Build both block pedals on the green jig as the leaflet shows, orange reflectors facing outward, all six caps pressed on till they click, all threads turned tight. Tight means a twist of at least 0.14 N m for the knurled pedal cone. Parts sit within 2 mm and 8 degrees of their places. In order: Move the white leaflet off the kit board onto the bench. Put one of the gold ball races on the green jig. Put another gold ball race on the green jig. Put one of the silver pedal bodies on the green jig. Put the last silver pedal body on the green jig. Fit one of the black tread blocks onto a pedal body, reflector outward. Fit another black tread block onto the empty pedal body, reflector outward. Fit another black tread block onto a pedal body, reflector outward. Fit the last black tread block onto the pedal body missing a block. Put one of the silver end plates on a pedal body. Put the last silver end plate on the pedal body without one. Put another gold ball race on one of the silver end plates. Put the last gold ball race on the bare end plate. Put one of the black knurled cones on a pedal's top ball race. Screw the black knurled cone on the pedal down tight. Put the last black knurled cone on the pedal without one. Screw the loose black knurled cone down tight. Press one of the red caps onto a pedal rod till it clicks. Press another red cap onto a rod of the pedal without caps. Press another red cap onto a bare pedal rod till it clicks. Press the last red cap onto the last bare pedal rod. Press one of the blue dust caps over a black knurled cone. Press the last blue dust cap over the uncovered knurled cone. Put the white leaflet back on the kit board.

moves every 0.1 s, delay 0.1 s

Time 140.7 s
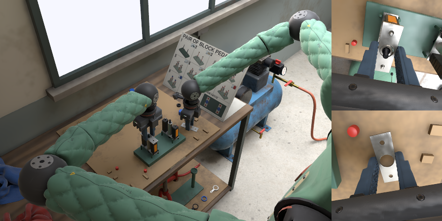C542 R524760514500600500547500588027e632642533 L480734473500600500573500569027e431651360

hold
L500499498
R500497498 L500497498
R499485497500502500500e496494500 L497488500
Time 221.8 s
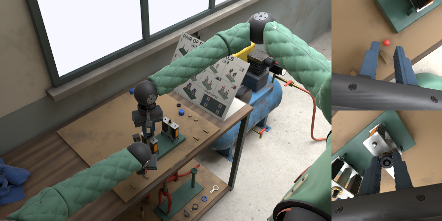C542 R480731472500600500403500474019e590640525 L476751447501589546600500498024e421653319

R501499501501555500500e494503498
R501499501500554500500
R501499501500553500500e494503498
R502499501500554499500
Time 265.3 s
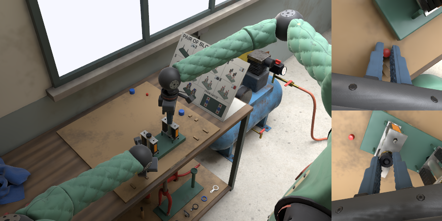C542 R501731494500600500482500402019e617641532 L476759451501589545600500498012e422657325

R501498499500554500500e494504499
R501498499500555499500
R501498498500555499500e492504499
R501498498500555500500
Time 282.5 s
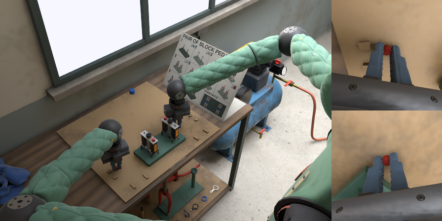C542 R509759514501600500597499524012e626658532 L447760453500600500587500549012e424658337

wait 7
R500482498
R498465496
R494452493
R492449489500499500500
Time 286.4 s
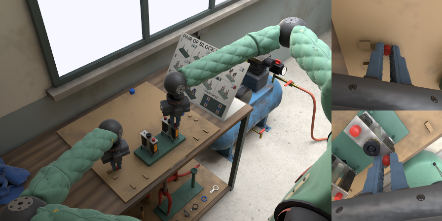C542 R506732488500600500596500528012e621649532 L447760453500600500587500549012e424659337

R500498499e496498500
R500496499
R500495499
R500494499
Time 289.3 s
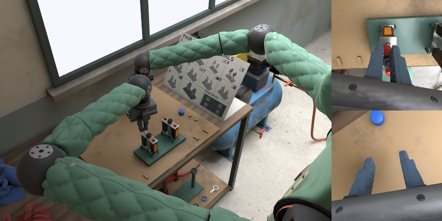C542 R461742565480592535589501546039e594653526 L475728478500600500588499548012e431644361

R481514528505498502500
R489511517 L501498499
hold
R499499500
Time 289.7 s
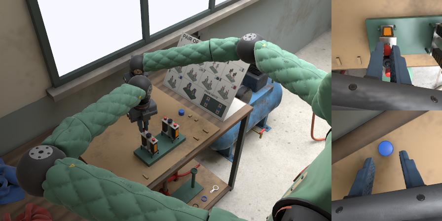C542 R453748575478590539588500548039e584660522 L475728478500600500588499548012e431645361

hold
R500499498501500500500
hold
hold
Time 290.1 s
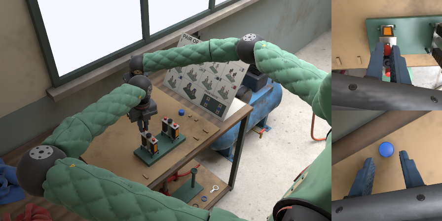C542 R453749575478589540588500548039e583660522 L475728478500600501588499548012e431645361

R499503501 L501501499
R498509503 L502504500499500501500
R497514504e477517489 L501505500
R496515506501499500500e476517488 L501504499
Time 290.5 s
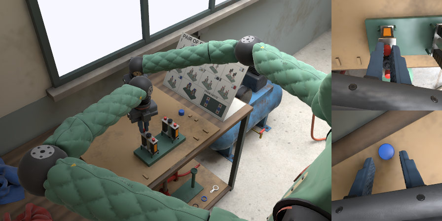C542 R452752576478589539588500548039e582662521 L475730478500600500588500548012e432645362

R496513506 L500503498
R497509504500500500500 L500502499
R499505501
R500503501
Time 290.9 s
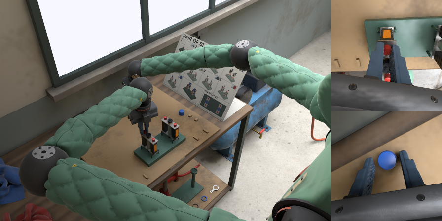C542 R450758579478589539587500549039e578666519 L475732478500600499588500548012e432646363

hold
hold
hold
R501498499501500500461
hold
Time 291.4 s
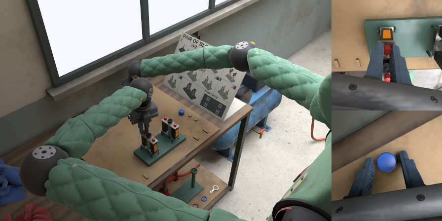C542 R450759579478589539587500549039e577667518 L475732478500600499588501548012e432647363

R500498498500500500500
R500497498
hold
hold
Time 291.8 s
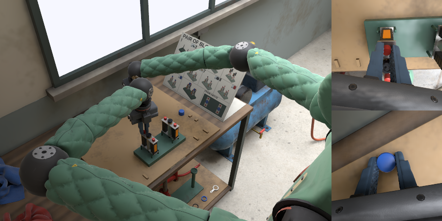C542 R450759579478589540587500549027e577667518 L475732478500600499588501548012e432647363

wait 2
L500501499
L500504499
L500506499
L500508499
hold
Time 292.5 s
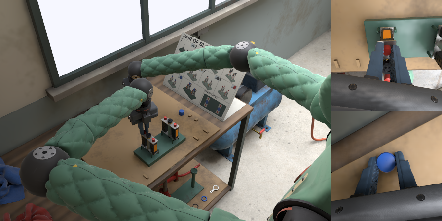C542 R450759579478589540587500549027e577667518 L475732478500600500588501548012e432647363

hold
L500503499
L500499499
L500497499
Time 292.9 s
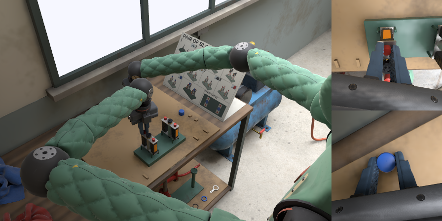C542 R450759580478589540587500549027e577667518 L475732478500600499588501548012e432647363

L500496499501500500500
hold
hold
L500495500500500500510
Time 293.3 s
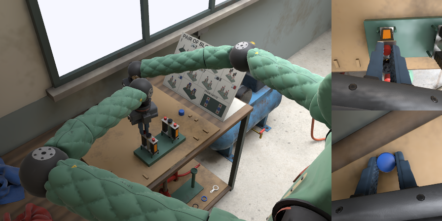C542 R450759580478589540587500549027e577667518 L475732478500600500588500548012e432647362

L500495500500500500508
hold
hold
R502492495 L500493497
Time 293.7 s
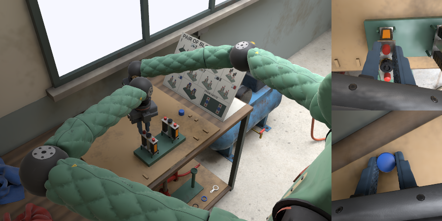C542 R450759580478589540587500549027e577667518 L475731478500600500588500548020e432647363

R505480489 L499481495
R509471477 L496470487501500500540
R511471462e511486507 L491467475501499500540
R511474451e510486506 L485467464500498500540
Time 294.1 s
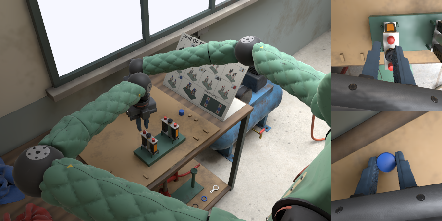C542 R453751573478589540587500549027e582662521 L474723475500600500588500548024e431643359

R511479447e508488504 L482469461500498500540
R511484447e508493503 L480471461500498500540
R512485447e505494502 L480470461500498500536e490488461
R512486445e503494501 L481469461500498500500e492487462
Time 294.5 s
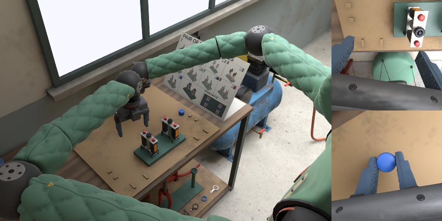C542 R458743551477589540587500549027e591653525 L466710458500600501586500550106e425636342

R513484446e502495501 L481467463500498500500
R514486446e500496500 L482469462500498500500e495492464
R514486445e498496500 L481468460500498500500e495492460
R513485447e496495499 L483470462e497491463
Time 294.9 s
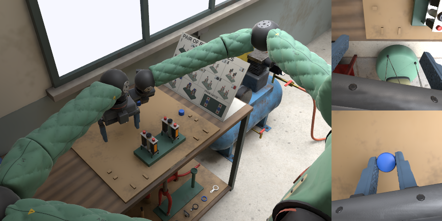C542 R464737528477589540587500549027e596649527 L458696442499600502585500553110e422630323

R515488447e495498499 L483475462499498500500e498495463
R515486448e494497498 L485478467e499497468
R514485448e491496497 L490484475e500498478
R514486447e490497497 L495491484
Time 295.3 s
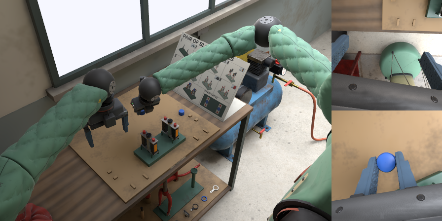C542 R471731506477589540587500549027e597645527 L451687427499600502584500555110e422625305

R514485448e487497496 L498495494500500500500
R514486448e486497496
R513487448e483497495
R512494457e484502495
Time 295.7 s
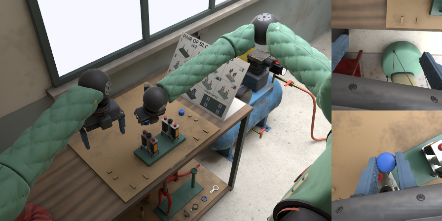C542 R477725484477589540587500549027e594642526 L450685424499600502584500555110e422624300

R508499471
R505502483
hold
L502498500
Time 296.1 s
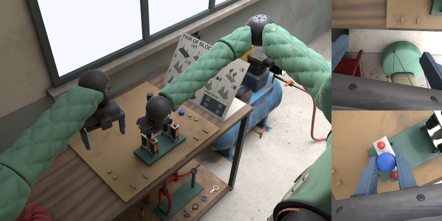C542 R480725473478589540587500549027e589642525 L450685424499600502584500555110e422625300

hold
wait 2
R501499500
R502499501 L502498501
hold
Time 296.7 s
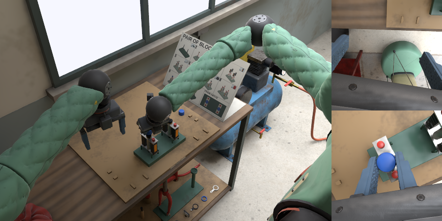C542 R480725473478589540587500549027e589642525 L450685424499600502584500555110e422624300

hold
hold
R500502500
R499506500
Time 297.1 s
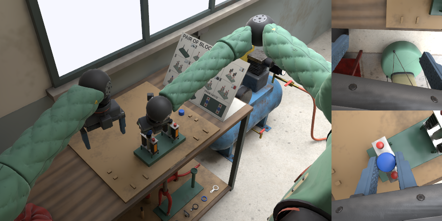C542 R480725473478589540587500549027e589643525 L450685424499600502584500555110e422624300

R500507500
R501504500
R501504500
R501504500
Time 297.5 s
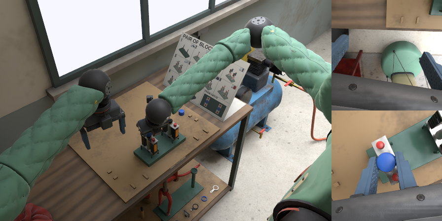C542 R479728473478589540587500549027e588644525 L450685424499600502584500555110e422624300

R502502500
hold
hold
hold
R501502500
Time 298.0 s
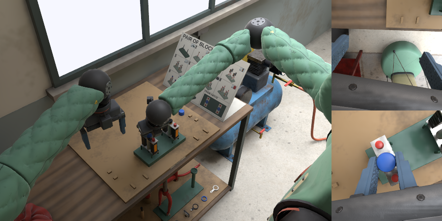C542 R479729473478589540587500549027e588645525 L450685424499600502584500555110e422624300

R501506500
R502507500e496506499
R501505500e496503498
R501505500
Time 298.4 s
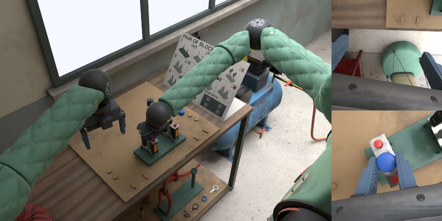C542 R479732473478589540587500549027e588646524 L450685424499600502584500555110e422624300

R502506500
R502507500
R502506500
R502503500
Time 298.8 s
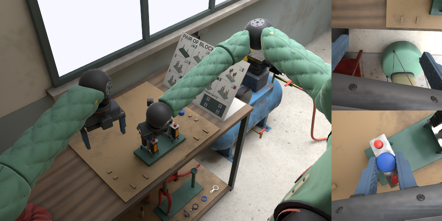C542 R479732473478589540587500549027e588646524 L450685424499600502584500555110e422625301

R502499500
R502497500
R502495500
hold
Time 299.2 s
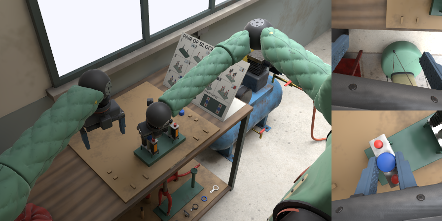C542 R479732473478589540587500549027e588646524 L450685424499600502584500555110e422625301

hold
R501495500500500500510
R501495500500500500507
hold
hold
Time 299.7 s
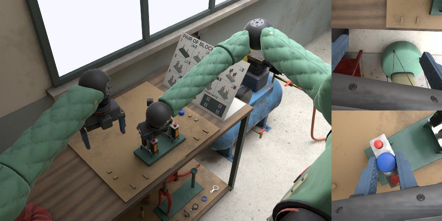C542 R479731473478589540587500549034e588646524 L450685424499600502584500555110e422625300

R502493500
R502483500
R505479507499500500505e507491502
R512485520499499499500e517492505
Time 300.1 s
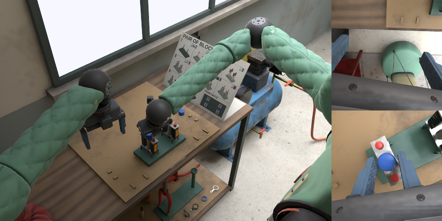C542 R479727473478589540587500549034e589644525 L450685424499600502584500555110e422625300

R519493533497498498500e529497508
R523502541495497496500e536501510
R524505545494496495500
R523504546493495494500
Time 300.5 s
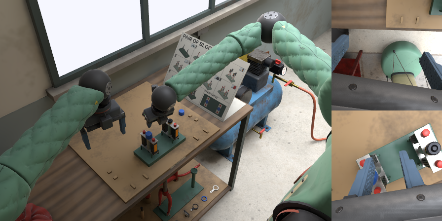C542 R486725486480591536586499551039e602641529 L450685424499600502584500555110e422625301

R524507546492495493500
R524508545492495494500e529505504
R525513544492495494500e526507503
R525518541491495494500e521511502
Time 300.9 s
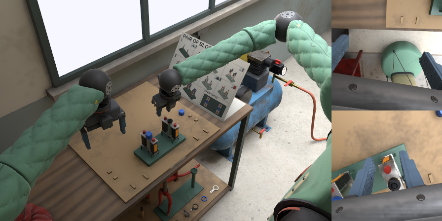C542 R495728506487596524582497558039e618642532 L450685425499600502584500555110e422624300

R525522538491494494500e519515502
R526525537491494494500e515514502
R526527536492495495500
R524527533493496496500
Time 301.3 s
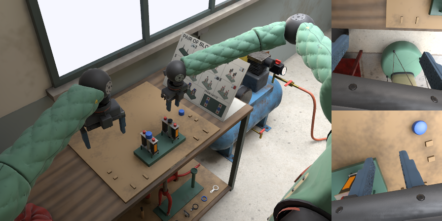C542 R505737523494599510576498565039e629646533 L450685425499600502584500555110e422624300

R521523528494496496500
R517519523496497497500
R511512514498498499500
hold
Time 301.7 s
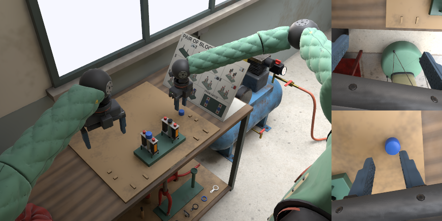C542 R514748536500600501572500569039e635652533 L450685425499600501584500555110e422625300

hold
hold
R500498499500500499500
hold
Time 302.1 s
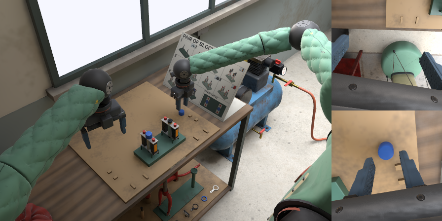C542 R515750538500600500572500570039e636653533 L451685425499600501584500555110e422625300

hold
R500507498e488503500
R500516498
R500518498
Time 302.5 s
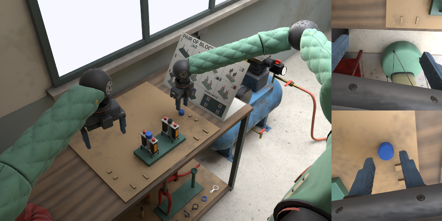C542 R515751538501600500572500570039e635652533 L451685425499600501584500555110e422625300

R500515499
R500510499
R500505499
hold
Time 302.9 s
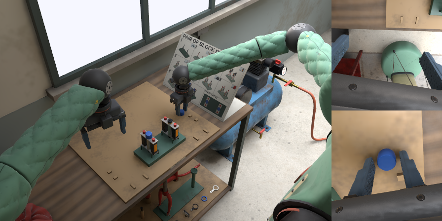C542 R515759537501600500572500570039e633656533 L450685425499600501584500555110e422625300

hold
R500498499500500501461
hold
hold
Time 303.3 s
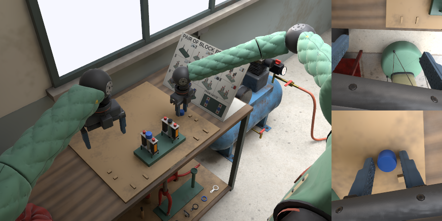C542 R515759537500600500572500570039e633656533 L450685425499600501584500555110e422625300

hold
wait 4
R500498498
hold
hold
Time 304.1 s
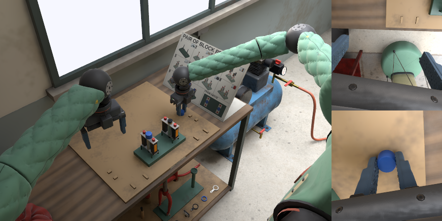C542 R515759537500600500572500570027e633656533 L450685425499600501584500555110e422625300

hold
R499482494
R498467487e495488500
R495459476e493484501 Le499502506
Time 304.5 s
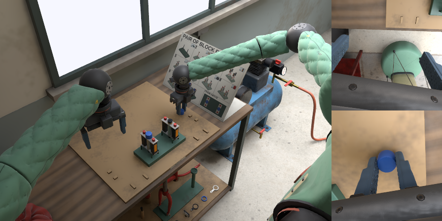C542 R514755536499600500572501570027e634655533 L450685425499600501584500555110e422625300

R491457465e489483501
R488461459500500499500 Le500507507
R484459458e481489500
R482463456e475490499
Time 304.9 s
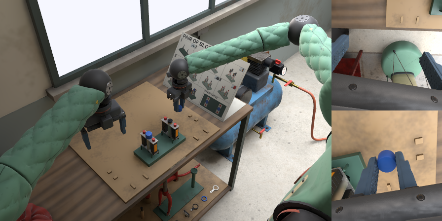C542 R510738521500600500572500570027e633647533 L450685425499600501584500555110e422626300

R483470454
R483473454
R484478454
R489491465e473497497
